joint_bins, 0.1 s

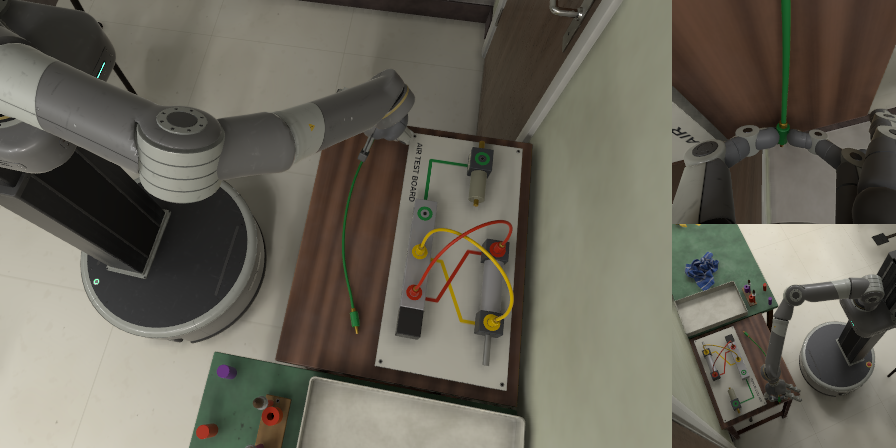R joints 20 87 59 79 135 -54 73, 641 265 10, -7 36 -93, -96 23 16, 9, tips 0 -18 158, 30 114 166, 0 14 160, -30 114 165. Torso joints 872. Camera 714 -340 1008, -11 33 -94, 97 23 -3

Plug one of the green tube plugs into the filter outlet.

128 128 128 128 128 128 128 0 128 127 129 128 126 129 128 130 130 128 126 129 128
